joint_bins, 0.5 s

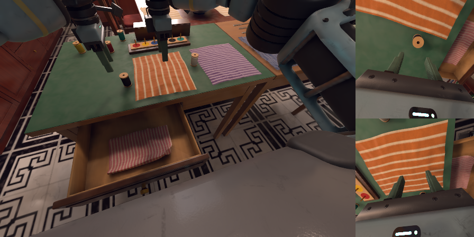R joints 142 7 -103 45 -71 93 -53, 678 -101 888, 1 1 -100, -100 1 -1, 55. L joints 137 6 -90 44 96 -99 -52, 677 97 884, 0 0 -100, -100 0 0, 55. Torso joints 246. Base. Camera 228 -20 1132, 52 -16 -84, -30 -96 0

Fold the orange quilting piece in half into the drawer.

128 127 128 128 128 128 128 128 128 129 128 129 128 128 128 128 128 148 73 128
